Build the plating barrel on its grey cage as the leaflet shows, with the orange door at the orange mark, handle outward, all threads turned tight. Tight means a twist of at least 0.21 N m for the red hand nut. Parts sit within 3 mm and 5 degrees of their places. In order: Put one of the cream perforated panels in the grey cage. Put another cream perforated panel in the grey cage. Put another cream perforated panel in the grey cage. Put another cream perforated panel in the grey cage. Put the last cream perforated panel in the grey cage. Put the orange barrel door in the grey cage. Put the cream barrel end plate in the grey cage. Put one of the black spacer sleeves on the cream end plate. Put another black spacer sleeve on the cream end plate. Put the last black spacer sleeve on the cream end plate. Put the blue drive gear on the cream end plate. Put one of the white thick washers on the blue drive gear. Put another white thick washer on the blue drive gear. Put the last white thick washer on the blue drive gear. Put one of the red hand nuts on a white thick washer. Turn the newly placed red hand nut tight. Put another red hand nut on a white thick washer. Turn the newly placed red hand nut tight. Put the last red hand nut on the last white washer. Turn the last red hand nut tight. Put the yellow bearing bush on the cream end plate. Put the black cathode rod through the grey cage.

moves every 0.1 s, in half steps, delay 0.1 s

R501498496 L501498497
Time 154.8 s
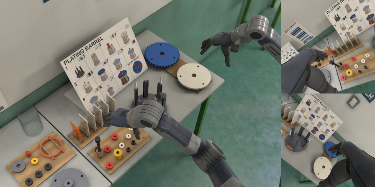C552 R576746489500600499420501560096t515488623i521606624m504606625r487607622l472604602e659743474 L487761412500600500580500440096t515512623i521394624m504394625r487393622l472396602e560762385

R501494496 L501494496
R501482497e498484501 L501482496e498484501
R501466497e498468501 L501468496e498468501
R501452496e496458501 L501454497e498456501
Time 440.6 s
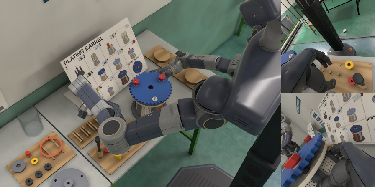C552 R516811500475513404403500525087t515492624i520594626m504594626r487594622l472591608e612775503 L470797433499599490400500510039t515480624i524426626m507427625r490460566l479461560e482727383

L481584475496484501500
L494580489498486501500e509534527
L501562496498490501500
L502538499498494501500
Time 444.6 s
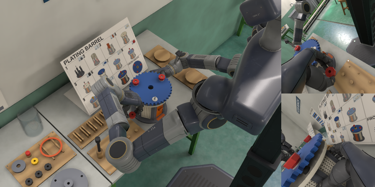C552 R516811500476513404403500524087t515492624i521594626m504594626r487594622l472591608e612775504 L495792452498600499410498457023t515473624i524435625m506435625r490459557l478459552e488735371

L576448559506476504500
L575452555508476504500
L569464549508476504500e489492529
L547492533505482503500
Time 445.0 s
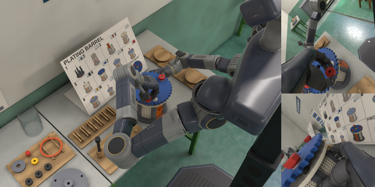C552 R516811500476513404403500524087t515492624i521594626m504594626r487594622l472591608e612775503 L511781465495600502420497441023t515473624i524435625m506435625r490458556l478458551e487734375

L524520515503488503500
L509520503
Ri499481501m501493500
hold
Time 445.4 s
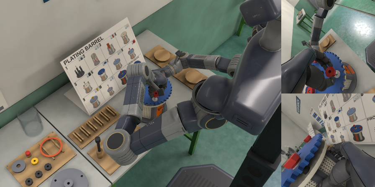C552 R516811500476513404403500524087t515492624i521594626m504594626r487594622l472591608e612775503 L517782470492600504426497433023t515473624i524435625m506435625r490458556l478458551e486735377

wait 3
L501500497
L501502497
hold
hold
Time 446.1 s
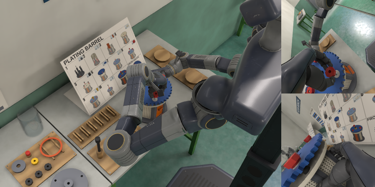C552 R516811500476513404403500524087t515492624i520594626m504594626r487594622l472591608e612775503 L517782470492600504426497433023t515473624i524435625m506435625r490458556l478458551e486735377

hold
L500498500496500495500
L498498501492500490500
L499498503489498485500
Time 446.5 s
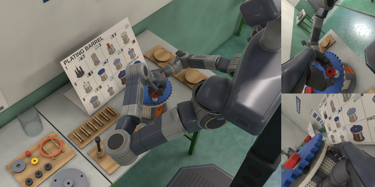C552 R516811500476513404403500524087t515493624i520594626m504594626r487594622l472591608e612775503 L517782470495600502426498433023t515473624i524435625m506435625r490458556l478458551e486735378

L499498503485498482500
L499498503489500485500
L501500502492500490500
L502500499496500495500
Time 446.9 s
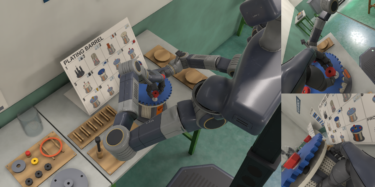C552 R516811500476513404403500524087t515492624i520594626m504594626r487594622l472591608e612775503 L517782471506600494426500433023t515473624i524435625m506435625r490458556l478458551e485736382

hold
hold
L501506497
L501512497
L502512499
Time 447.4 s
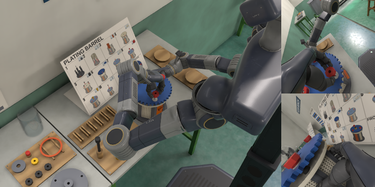C552 R516811500476513404403500524087t515492624i520594626m504594626r487594622l472591608e612775503 L517783470508599492426501433023t515473624i524435625m506435625r490458556l478458551e486736382

L502510499
L502508499
L501508497t500488497m500505499r500499499e497494505
Le497494503
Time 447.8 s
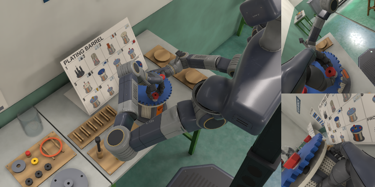C552 R516811500476513404403500524087t515492624i520594626m504594626r487594622l472591608e612775503 L517785470508599492426501433023t515473624i524435625m506435625r490458556l478458551e486737382

hold
hold
hold
L504502499499500504500
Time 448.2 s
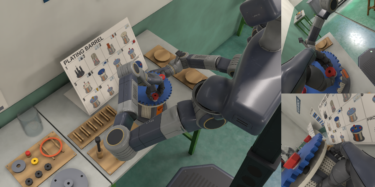C552 R516811500476513404403500524087t515492624i520594626m504594626r487594622l472591608e612776503 L517786470508599492426501433023t514473624i524435625m506435626r490457556l478458551e486737382

L506506498501508508500
L506504498504540505500
L504500499505572503500
L504498499504586501500e487480580
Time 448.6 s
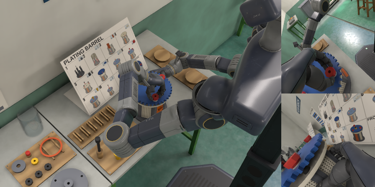C552 R516811500476513404403500524087t515492624i520594626m504594626r487594622l472591608e612776503 L517787470503600493418499443023t514473624i524435625m506435626r490457556l478458551e485736385

L504498499504590501500
L504500499504592501500
L503500497504590501500e501472584
L501498497504590499500
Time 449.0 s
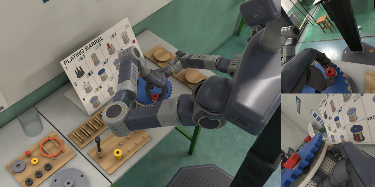C552 R516811500476513404403500524087t515492624i520594626m504594626r487594622l472591608e612776503 L517787470499600496400499506023t514473624i524435625m506435626r490457556l478458551e483733403

L501498497503590497500
L501500497503590497500e510458575
L501500497503586497500t501491498i499505499m500504498e508440569
L501498497502558499500t500497499i500502499m500501499
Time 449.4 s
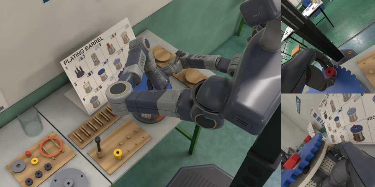C552 R516811500476513404403500524087t515492624i520594626m504594626r487594622l472591608e612775503 L517787470500600499432500574023t514473624i524435625m506435626r490457556l478458551e485725419

L502498499500528500500t500501500i500499500m500499500
L499498498500510500500t500502500i500498500m500498500
Lt499503500i500497500m500497500
Lt499504500i500496500m500496500
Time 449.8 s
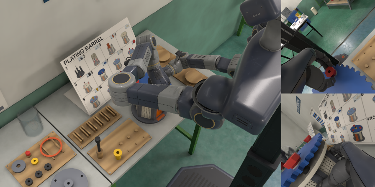C552 R516811500476513404403500524087t515493624i520594626m504594626r487594622l472591608e612775503 L517787470500600500449500586027t515475624i524433625m506433626r490457556l478458551e486721425

Lt500503500i500496500m500496500r500500501
L504500499500492500500m500497500r500501502l500501501e497494499
L502500499500456500500r500502506l501502505e489504472
L501500497500416500500r500501504l501502507
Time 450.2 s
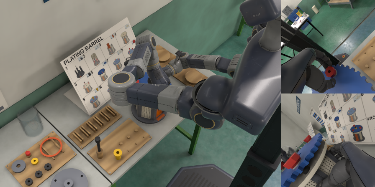C552 R516811500476513404403500524087t515493624i520594626m504594626r487594622l472591608e612775503 L517787470500600500443500582035t515478624i524429625m506429626r490458557l478458551e486720425

L499500496502398499500r500501506l501502505e478526415
L499498496502396499500r500501505l500500503
L501498496500396500500l500500502e488520401
L501498497500396500500l500500502
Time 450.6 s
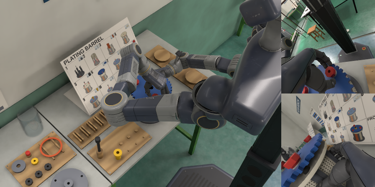C552 R516811500476513404403500524087t515492624i520594626m504594626r487594622l472591608e612776503 L517787470500600500402500521035t515478624i524429625m506428626r490460564l479460558e482725408

L501498497500394500500r500500501e503516394
L501498497502396499500
L503500497502400499500e512502410
L503500497500402500500
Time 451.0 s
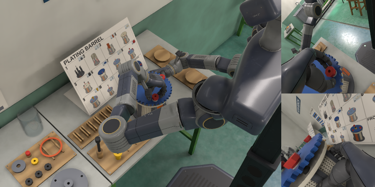C552 R516811500476513404403500524087t515492624i520594626m504594626r487594622l472591608e612775503 L517787470500600500411500454035t515478624i524429625m506428626r490460566l478461559e482728385

Rt501529503i500481500m499493499r501495501 L503500497500408500500e516502440
L504498499500412500500e536556450
L504498501500412500500e547586465
L503498501501410502500
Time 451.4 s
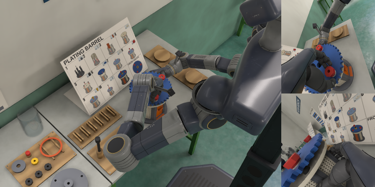C552 R516811500476513404403500524087t515492624i520593626m504594626r487594622l472591608e612775504 L517787470500600499470500405035t515478624i524429625m506428626r490460566l478461559e487732371

Ri500482501r500497500 L502498499501408502500
L502498499501400502500
L502500499498396501500
L503500501498394501500
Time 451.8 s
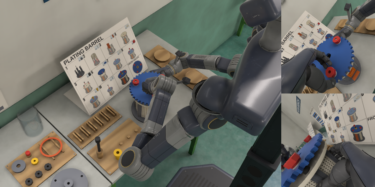C552 R516811500476514404403500524087t515492624i520594626m504594626r487594622l472591608e612776504 L517786470501600501540501409035t515478624i524429625m506428626r490460566l478461559e498751372

L502502499498400501500
L503504495496430501500
L504504494496462501500
L503502495496474501500
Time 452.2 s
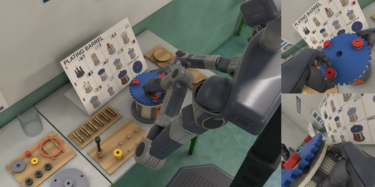C552 R516811500476513404403500524087t515493624i520594626m504594626r487594622l472591608e612776504 L517786470501600501586500449035t515478624i524429625m506428626r490460566l478461559e510767389

L501500497498476501500
L501500497498476501500
L501500497498478501500
L502500499500478500500
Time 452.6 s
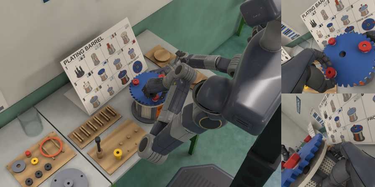C552 R516811500476513404403500524087t515493624i520594626m504594626r487594622l472591608e612776504 L517786470500600500593500463035t515478624i524429625m506428626r490460566l478461559e513769395

L505494509504478501500e559528525
L503498501501478502500t500495500i499505500m500506500e605548518
L501504491496482501500e587534509
L501504491498488501500i500505500m500506500e546514504
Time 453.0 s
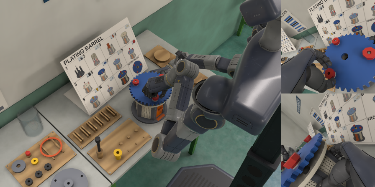C552 R516811500476513404403500524087t515493624i521594626m504594626r487594622l472591608e612775504 L517786470500600500598500481030t515476624i524431625m506431626r490460566l478461559e525775400

L499502498500500500500t500496500i500505500m500505500e520506497
L499502498500522500500t501493498i500504499m500505498e520508479
L501502496500554500500t502482495i499508497m500509496r500500497l500500498
L503502495500578500500t502472490i498511496m499512494l501500497
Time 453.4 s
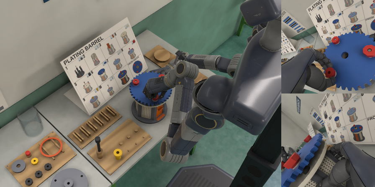C552 R516811500476513404403500524087t515493624i520594626m504594626r487594622l472591608e612775504 L517787470500600500596499472024t516474624i524436625m506435625r490460566l478461559e533777399

L503500497500586500500i498511496r500500497
L502498499503586501500t499473490i498513496m499513495r500500497l501499498
L500498500503588501500i498514496r500500497l501500498
L500498500503596501500t499475491l500500498
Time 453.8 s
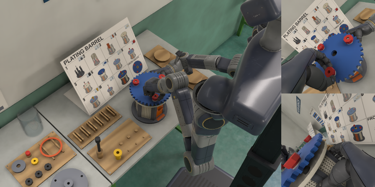C552 R516811500476513404403500524087t515493624i520594626m504594626r487594622l472591608e612775504 L517787470501600499561499420021t517471624i523436625m505435625r490460562l479460556e554780390

L499498498502604499500t499476491i499512496r500500497l500500498
L499498498502608499500t499477492i499511496m501511495l500500498
L499498498502610499500t498479493i499509497m501510496r500499497l500499498e360478485
L501498497500610500500t498481494i499508498l500499498
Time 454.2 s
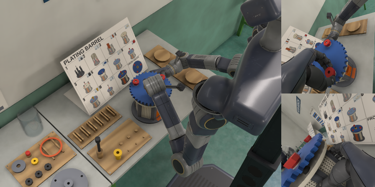C552 R516811500476513404403500524087t515493624i520594626m504594626r487594622l472591608e612775504 L517787470500600500487500401021t516472624i524436625m506436625r490460559l479460553e544779389

L501498497500610500500m500509497
L501498497499610498500t498482495i499508498r499499499l500499499
L501498497499610498500t498483495i499507498l500499499
L502498499499610498500r499499499e395422552
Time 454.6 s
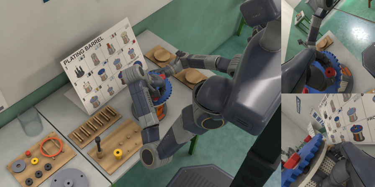C552 R516811500476513404403500524087t515493624i520594626m504594626r487594622l472591608e612775504 L517787470499600500418499442022t515472624i524436625m507435626r490459557l478459552e515770391

L502498499500610500500t500484495m499509496r500498499e387396554
L501498497500610500500e395376564
L501498497499610498500e417368580
L500498500500608500500t500481495m500510497e444368592
